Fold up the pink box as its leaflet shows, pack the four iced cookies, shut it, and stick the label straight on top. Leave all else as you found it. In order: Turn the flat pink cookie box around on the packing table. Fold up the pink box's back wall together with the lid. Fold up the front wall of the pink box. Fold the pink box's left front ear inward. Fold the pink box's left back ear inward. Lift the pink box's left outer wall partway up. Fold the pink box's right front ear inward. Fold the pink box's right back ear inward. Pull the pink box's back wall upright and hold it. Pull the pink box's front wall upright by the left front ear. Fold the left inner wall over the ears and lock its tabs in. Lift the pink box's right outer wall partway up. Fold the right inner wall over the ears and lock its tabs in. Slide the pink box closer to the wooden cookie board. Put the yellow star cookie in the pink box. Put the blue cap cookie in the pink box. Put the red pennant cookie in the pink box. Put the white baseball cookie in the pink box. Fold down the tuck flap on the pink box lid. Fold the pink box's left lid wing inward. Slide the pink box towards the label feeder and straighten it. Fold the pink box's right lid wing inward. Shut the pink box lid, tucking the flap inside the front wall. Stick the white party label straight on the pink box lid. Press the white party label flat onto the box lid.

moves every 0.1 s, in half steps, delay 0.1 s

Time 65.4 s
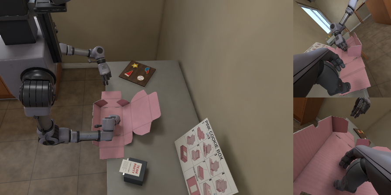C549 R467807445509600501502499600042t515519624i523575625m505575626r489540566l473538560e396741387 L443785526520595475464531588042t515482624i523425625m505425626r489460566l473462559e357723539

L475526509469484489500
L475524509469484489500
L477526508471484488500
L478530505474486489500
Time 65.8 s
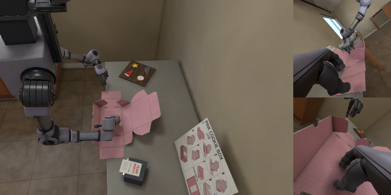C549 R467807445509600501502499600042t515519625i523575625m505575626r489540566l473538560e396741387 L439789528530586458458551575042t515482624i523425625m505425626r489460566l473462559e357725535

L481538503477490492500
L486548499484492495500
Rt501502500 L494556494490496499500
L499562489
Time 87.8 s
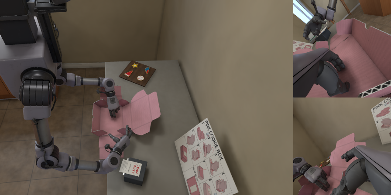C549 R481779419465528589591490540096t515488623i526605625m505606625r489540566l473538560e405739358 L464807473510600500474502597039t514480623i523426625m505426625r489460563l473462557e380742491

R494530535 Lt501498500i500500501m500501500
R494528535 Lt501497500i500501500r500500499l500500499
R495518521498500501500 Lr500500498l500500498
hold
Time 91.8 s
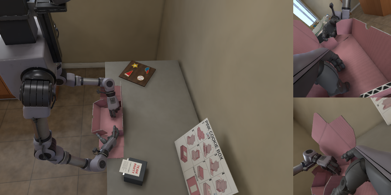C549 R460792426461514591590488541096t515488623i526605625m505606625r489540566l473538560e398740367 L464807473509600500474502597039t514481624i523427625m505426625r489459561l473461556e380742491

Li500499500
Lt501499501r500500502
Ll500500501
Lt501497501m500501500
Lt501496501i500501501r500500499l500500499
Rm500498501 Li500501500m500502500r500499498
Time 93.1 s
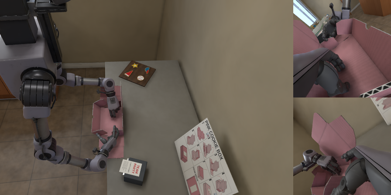C549 R460792426461514591590488541096t515488623i526605625m505607625r489540566l473538560e398740367 L464807473509600500474502597039t514481623i523427625m505426625r489459562l473462556e380742491

Lt501498501l500500501
L493522499t501496500i500502500m500505499
L497510499t502484498i499508499m500511498l500500499
L500494500t503469491i499515497m500517495r500500498l500499498
L500464500t505458483i498521494m500519492r500500497
L495430503t504470486i499517495m500515494l500500498
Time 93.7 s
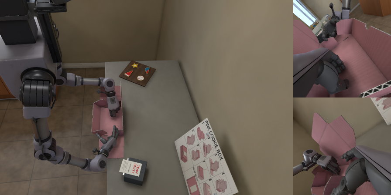C549 R460792426461514591590488541096t515488623i526605625m505607625r489540566l473538560e397741367 L464806473509600500474502597016t516466621i522434624m505437623r489459563l473462556e380742491

L481418508499502498500t498522508i501491503m500489505r500501505l500501504
L470416512500502496500
L460436515501502488500
Rm500496501 L472472511i500497501
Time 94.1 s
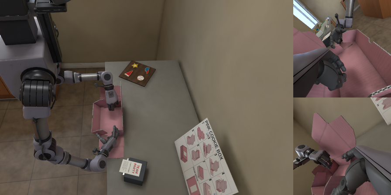C549 R460792426461514591590488541096t515488623i526605625m505607625r489540566l473538560e398740367 L461790474511599500475503597013t516464622i522435624m505437624r489460565l473462558e375742493

L488494502m500499501
hold
L499502498
R495510498498502508500m500496500
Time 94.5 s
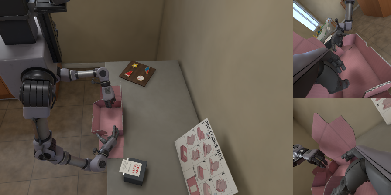C549 R460792426461514591590488541096t515488623i526605625m505607626r489540566l473538560e398740367 L458786476515599500476504597027t515474624i522432625m505432625r489460566l473462559e370741495

hold
hold
R499500498500500500500
hold
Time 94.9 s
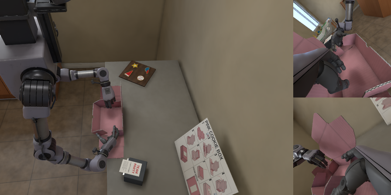C549 R460792426461514591591488541096t515488623i526605625m505606625r489540566l473538560e397740367 L458786476515599500476504597027t515474624i522432625m505432626r489460566l473462559e370741495

hold
hold
Rm500500501
Rm500501500 L500500500
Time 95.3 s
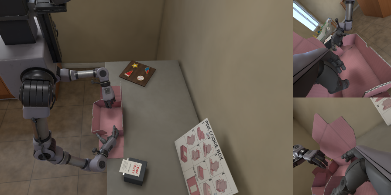C549 R460792426461514591591487541096t515488623i526605625m505603625r489540566l473538560e397740367 L457786475515599500476504597027t515474624i522432625m505432626r489460566l473462559e370741495

R498504501497500504500m500501500 L493496504500500496500
R499510503498500508500m500501500 L476488511501502488500
R496514502497500511500 L453486519501504481500
R496514502m500501500 L433488527502504470500
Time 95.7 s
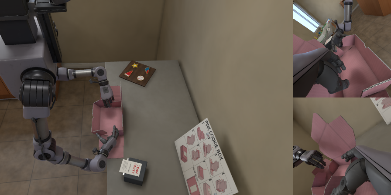C549 R460792426461513591591489541096t515488623i526605625m505605626r489540566l473538560e397740367 L455784477521598500477505597027t515474624i522432625m505432626r489460566l473462559e366741497

L421494531502506465500
Rm500502500 L418496533501506463500
Rm500501500 L436500528502504467500
L457512521502504474500
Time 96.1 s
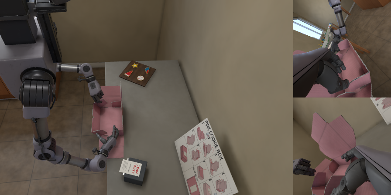C549 R459792426461514591591489541096t515488623i526605625m505607626r489540566l473538560e397740367 L439782483544590499483510598027t515474624i522432625m505432626r489460566l473462559e342731507

L481524515502502483500
L507536508
L516534500
Rm500499500 L512518498500500500500
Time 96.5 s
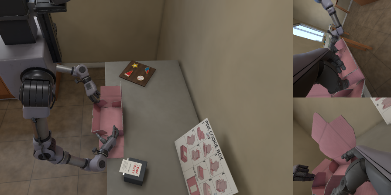C549 R459792426461514591591488541096t515488623i526605625m505607625r489540566l473538560e397740367 L437788486553585499485510598027t515474624i522432625m505432626r489460566l473462559e335727508

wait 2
L498500501
hold
L498502501t500499501i500502500m500503500
L503506501t500496501i500505500m500505500
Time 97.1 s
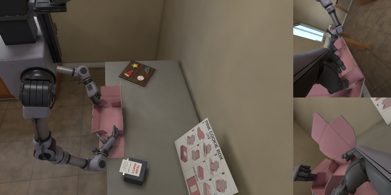C549 R459792426461514591591489541096t515488623i526605625m505607625r489540566l473538560e397740368 L438789486553585499485510598027t515474624i522432625m505432626r489460566l473462559e337728507

L505510502m500506500
Rm500499500 L507512501t500494500i500505500m500506500
L506510499t500494500i500505500m500506500
Lt500494500i500505500m500506500
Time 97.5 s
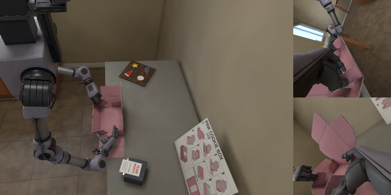C549 R459792426461514591591489541096t515488623i526605625m505607625r489540566l473538560e397740368 L439791486553585499485510598017t515470625i522437625m505439626r489460566l473462559e338729506

L500502500t500494500i500505500m500506500
R497512499 L498502501t500494500i500505500m500506500
Lt500494500i500505500m500505500
Lt500499499i499506500m500501499
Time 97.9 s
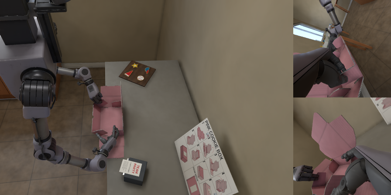C549 R460792426461514591591489541096t515488623i526605625m505607625r489540566l473538560e397740367 L440792486553585499485510598002t515462625i521444626m505446626r489460566l473462559e339730505

L501500502499500503500t501492497i500503499m500504498
Rm500498501 L514502501497502515500t502482493i500506497m500509495r500499498l500500498
L526502502495504528500t503473489i499509495m500513493r500500497
L534502504496504534500t504473489i499510495m500513493r500500497l500500497
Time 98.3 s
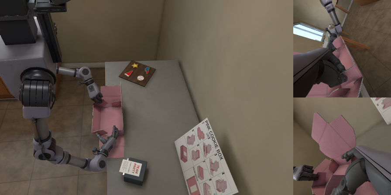C549 R459792426461514591591489541096t515488623i526605625m505607625r489540566l473538560e397740367 L442792486547588498485511598000t514461624i521447625m505447626r489460565l473462558e345732507

L531504503494504535500r500500497
L530508504494502535500t504475489m500514492r500500497l500500498
L530510504494502535500r500500497l500500498
L531512503494504535500r500500497l500500498
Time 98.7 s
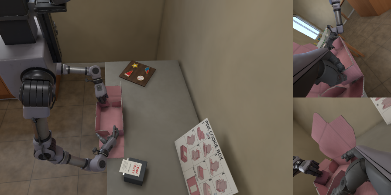C549 R460792426461514591591489541096t515488623i526605625m505606625r489540566l473538560e397740367 L447793487526596494485510598000t514459624i521447625m505447626r489460561l473462556e357737508

R496512500496504509500 L526512502496504530500
R494512506496512509500 L516508500497502520500r500499497l500499498
R491514509498520508500
R491514512498524508500
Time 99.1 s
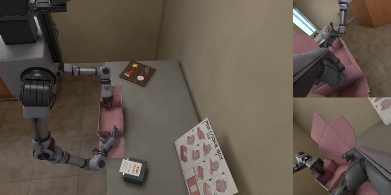C549 R460792427464515592592488537096t515488623i526605625m505606625r489540566l473538560e395740368 L451795487505599490485510598000t514459624i521447625m505447626r489460558l473462554e372740508

R491514512498526508500 Lr500499499l500499498
R491514512498526508500
R491514512499524510500
hold
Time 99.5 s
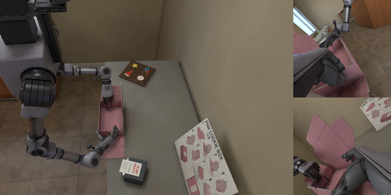C549 R459792429481514597597487520096t515487623i526605625m505607625r489540566l473538560e387739372 L451795487504599490485510598000t514459624i521447625m505447626r488458556l472461551e372740508

R496514502499506510500
hold
Rt500503501m500497501
hold
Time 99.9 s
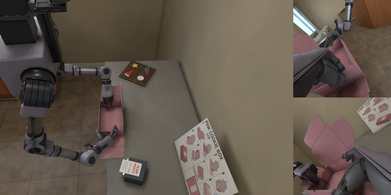C549 R459793430487514598598486515096t515487622i526605625m505607625r489540566l473538560e384738374 L451795487504599490485510598000t514459624i521447624m505447626r488458556l472461551e372740508

Rt500504501m500496501
Lt503485494i500506497m500509495r500499500
Lt500497499i500501499m500502499r500499500
Rt500504502 L497496499t500501500i500499500m500499500r500501500
L497492499r500501500
Rt500505501 L498480501t500501500i500499500m500499500
Rm500496501 L499460503i500499500
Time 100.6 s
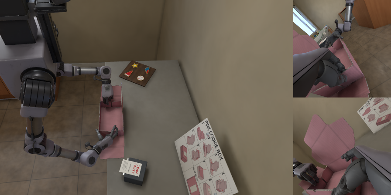C549 R459793430487514598598486515096t515486622i526605625m505607625r489540566l473538560e384738374 L451794487505599490485510598002t514462625i521446625m505445626r488458556l472461551e372740508

Rt500506502 L499448512497500499500t500503499i500496500m500496499
Rm500495501 L500450530493500499500t501507499i501492500m500492499r500501504l500501503
L501458556488500499500t501510500i501489501m500490500r500501505l501502505
L502468583482500501500t501511501i501488501m500489500r500501506l500501506
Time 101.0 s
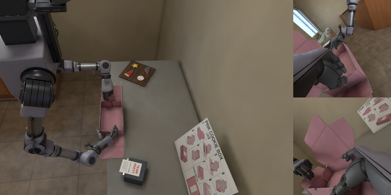C549 R459793430487514598598486515096t515488623i526605625m505607625r489540566l473538560e385738374 L451784491505599487485514598012t515466624i522440624m505439625r488459558l473461553e371738513

L502478604478502501500t500511501i501488501m500490500r500501506l500501505
L501486611477502499500t500511500i501488500m500489500
L501494611481500499500t500511500i501489500m500489500r500500503l500500502
L497508608487500500500t500509500
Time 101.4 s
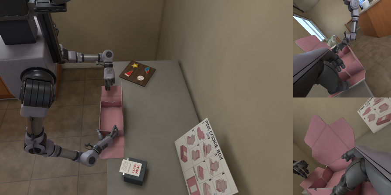C549 R459793430487514598598486515096t515488623i526605625m505607625r489540566l473538560e384738374 L452779513505596471486530595040t515480625i523424626m505426626r489460565l473463559e374732530

L496524598493500499500i500497500
L496540573
Rt501504501 L498554542
Rm500495501 L500558504
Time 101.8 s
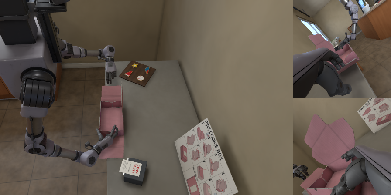C549 R459793430487514598598486515096t515488623i526605625m505607625r489540566l473538560e384738374 L452786532506594465486535593052t515487625i524420626m505420625r489460566l473462559e383727538

Rt501504501 L503544476
L505512454
Rt500503501 L504480445500500500500
Rt500501500 L503466444
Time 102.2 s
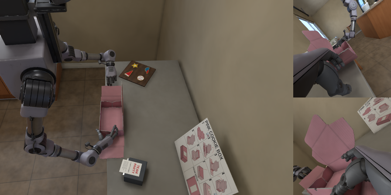C549 R459793430487514598598486515096t515487622i526605625m505607625r489540566l473538560e384738374 L453791525506594466486534593052t515487625i524420626m505420625r489460566l473462559e384730535

Rt500499499m500495501 L504462445498500501500
Rt500497499 L506462444
L507466442
L506476440
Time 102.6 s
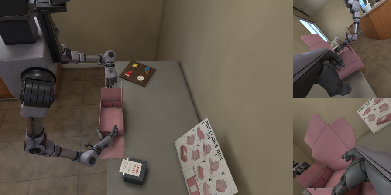C549 R459793431487514598598486515096t515483620i526605625m505606625r489540566l473538560e385738374 L454781512505594465486535593051t515487625i524420626m505422625r489460566l473462559e379732530

L506488431m500497500
L507492433500500500500
Rt499501500 L507500433503500501500m500498500
L506510435504500500500
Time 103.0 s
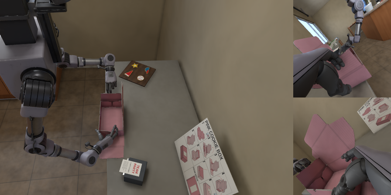C549 R459793430488514598598486514096t515482620i526605625m505606625r489540566l473538560e384738374 L456780499505594466486535593052t515487625i524420626m505421625r489460566l473462559e378735524

R495512498 L506518435507500501500m500497500
R495508498m500496501 L506528440512500501500
R496504500t500502501 L505540450519498497500
L501548463527498492500i500495500
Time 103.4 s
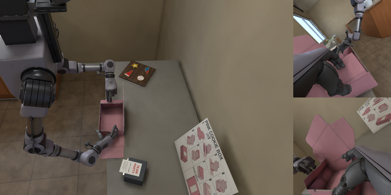C549 R459792431488515598598487514096t514482620i526605625m505606625r489540566l473538560e384738374 L457784486505596473486527595051t515487625i523423625m505419625r489460566l473462559e378739513

L497544481534498491500i501494500m500501500
Rm500496501 L495538491538498491500
L494532497538498491500
L494528501538500491500
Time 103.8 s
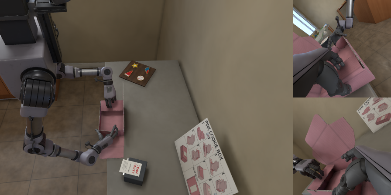C549 R459792431487514598598488514096t514483620i526605625m505606625r489540566l473538560e384738374 L457793483512599498485504599054t515487625i524418625m505419625r489460566l473462559e374741504

Rm500497501 L495522503532500492500i500501501
L497512504519500497500i500502500
Rt501501501 Li500503500
Lm500501501
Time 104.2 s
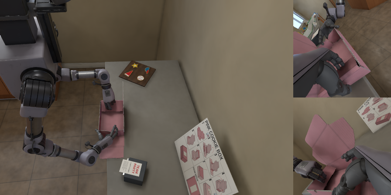C549 R459792430487514598598488514096t514483620i526605625m505607625r489540566l473538560e384738374 L457796484517597516485486598054t515487625i524418625m505419625r489460566l473462559e370741497

Rt502501500 Li500503500
hold
Li500503500
L498504501502500499500t500497500i500501500
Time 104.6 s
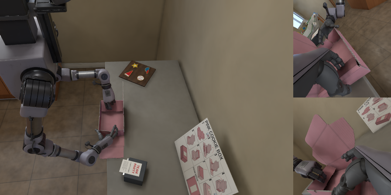C549 R459792430488514598598488514096t515482619i526605625m505607625r489540566l473538560e383738374 L457796484517597516485486598053t515487625i524419625m505419626r489460566l473462559e371741497

Rt501502501 L499508503504500498500t500495500i500499500
Rm500496500 L499510503505502497500
L499510503506502499500t500496500
R499508498501496506500 L499510503506500499500t500495500
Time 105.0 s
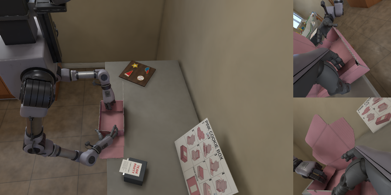C549 R459792431487514598598488514096t515482620i526605625m505606625r489540566l473538560e383738374 L457797485518597518486484598049t515483625i524418625m505420626r489460566l473462559e370741496

R503506494500488504500m500496501 L499512503505500497500
R506506490499484503500t500502501 L499512503505500497500t500496500
R508506489501482502500 L499510503506500499500t500496500
R509506491501482502500m500498501 L499510503506500499500t500496500
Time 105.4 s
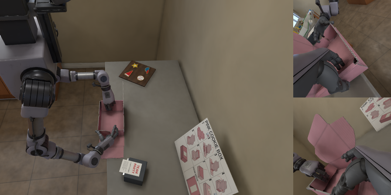C549 R460792429479514597596487523096t515483620i526605625m505604625r489540566l473538560e387739372 L457800485520596522486481597044t515478625i524418625m505420626r489460566l473462559e370741495

R509504491501482502500t500503502m500500501 L499510503505500497500t500495500
R509504491501482502500t500503502m500501500 L498508505t500495500
R509504491500480500500t500503502m500503500 L498504505t500496500
R508502493500484500500m500503499 L499502507t500495500
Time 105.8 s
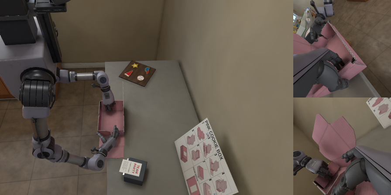C549 R461792427466514593592485535096t515487622i526605625m505602626r489540566l473538560e395740369 L457801486521595525485478596039t515472625i524418625m505419626r489460566l473462559e369741494

Rm500504499 L499502507t500500499
Rm500504499 L499502507t501494498i500504500m500505499r500500499
L499502507r500500498l500500499
Ll500500498
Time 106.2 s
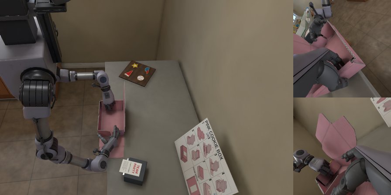C549 R461792426462514591590484540096t515488623i526605625m505606626r489540566l473538560e400741368 L457801487521595525485478596035t515469624i524418625m505421626r489460566l473462559e369741495

Rm500502499 L500500504t500495499i500503500r500500498
L500500504498500501500t500493498i500503499m500504499r500500498
L498500505495500498500t500492498i500504500l500500499
L498498505490500499500t501491498i500504500m500505499r500500498
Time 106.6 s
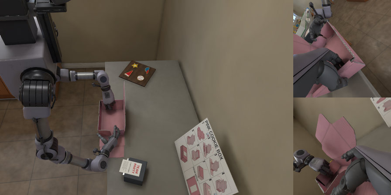C549 R461792426462514591590484540096t515488623i526605625m505607625r489540566l473538560e400741368 L457801488521595524486479597031t515468624i523421625m505423625r489459563l473462557e369741496

L498498505488500499500t501490497i500504500
R501502502499500503500m500500501 L500498504487500498500t501488496i500505499m500505499l500499499
Rm500499501 L499498503487500498500t501487496i500505499m500505499
L499498503488500499500t501486495i500505499m500505499
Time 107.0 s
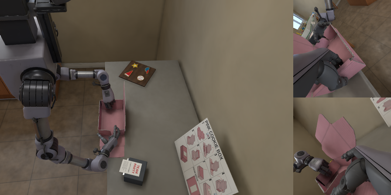C549 R461792426462514591590484540096t515488623i526605625m505608625r489540566l473538560e400741368 L457801488522596516486487598027t515467623i523424625m505426625r488458561l473462556e369741500

L499498503488498499500t501484495r500501500l500500499
Rm500499500 L499500503487498498500t501483494i500504500m500505499
L499500503487500498500t501482494i500504500m500505499r500500499
L501500502490500499500t502481493i500505500m500506499
